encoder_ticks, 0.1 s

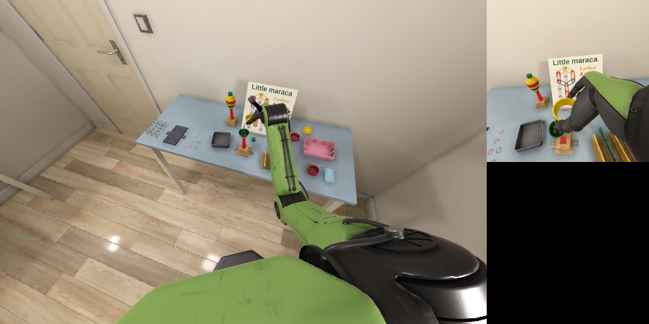R joints 29 4 101 -79 58, 663 -172 244, 44 45 -78, 71 -71 0, 34, tips 15 13 125, 15 79 125, 6 45 63, -10 43 55. Torso joints 749. Base. Head -12 55. Camera 121 -15 713, 56 -12 -82, -21 -98 0
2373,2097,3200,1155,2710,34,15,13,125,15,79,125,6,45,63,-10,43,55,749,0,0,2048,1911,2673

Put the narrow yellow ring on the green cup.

2380,2072,3177,1171,2683,19,16,25,123,16,66,124,6,45,63,-10,43,56,749,0,0,2048,1911,2673
